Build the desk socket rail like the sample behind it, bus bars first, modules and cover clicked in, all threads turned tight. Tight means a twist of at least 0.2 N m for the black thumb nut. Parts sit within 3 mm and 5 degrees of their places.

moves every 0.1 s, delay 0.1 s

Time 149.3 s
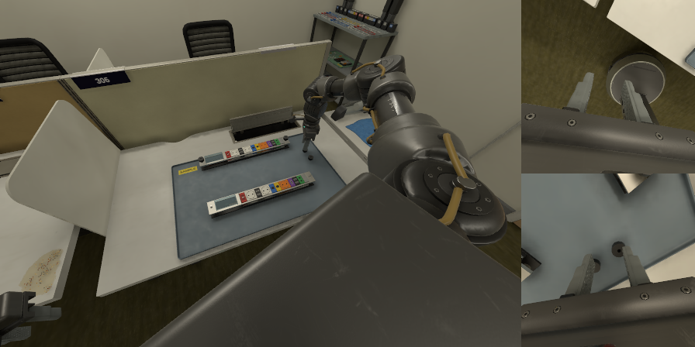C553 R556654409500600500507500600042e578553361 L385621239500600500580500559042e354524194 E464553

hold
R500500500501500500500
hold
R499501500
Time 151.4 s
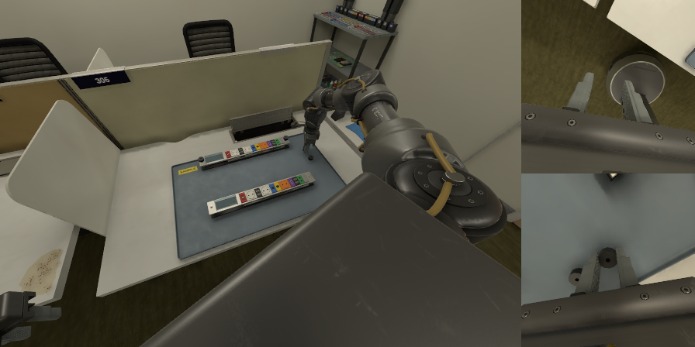C553 R561664413500600500509500600024e574560362 L385621238500600500580500559042e354524194 E464553

R482468485
R471473476
R463481470
R459491467
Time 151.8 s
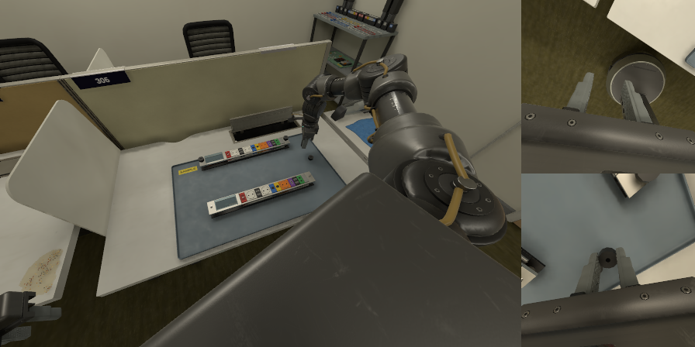C553 R553652407500600501509499600024e580551361 L385621239500600500580500559042e354524194 E464553

R458497466
R459500466
R459500467
R459500466
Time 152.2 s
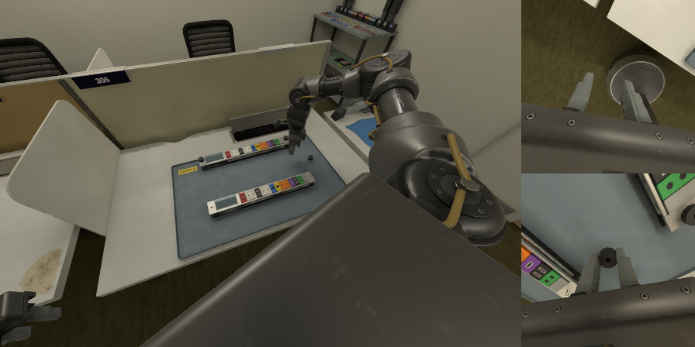C553 R535649392500600501509499600024e578549361 L385621239500600500580500559042e354524194 E464553

R459500466
R459501467
R458500467
R459500467
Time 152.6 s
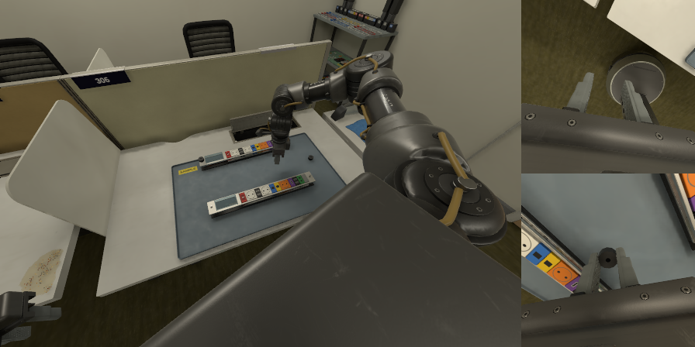C553 R517649378500600501509499600024e569551364 L385621239500600500580500559042e354524194 E464553

R459500466
R459500466e459501503
R459499466
R459499467
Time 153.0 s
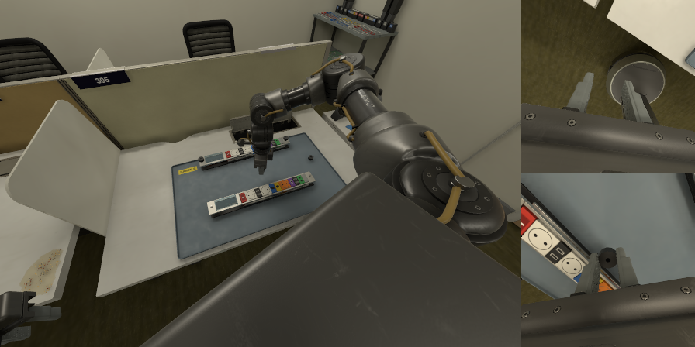C553 R502649365500600500509500600024e553552365 L385621239500600500580500559042e354524194 E464553

R459500466
R459500466
R459500467
R459500467
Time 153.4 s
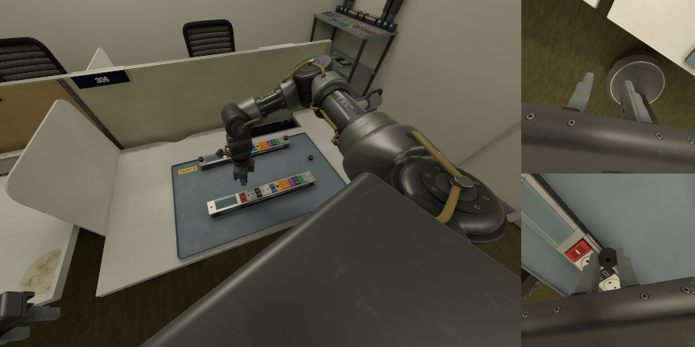C553 R481649348500600500509500600024e534553364 L385620239500600500580500559042e354524194 E464553

R459500466
R460500467
R461500468e453495480
R468501474e460490481
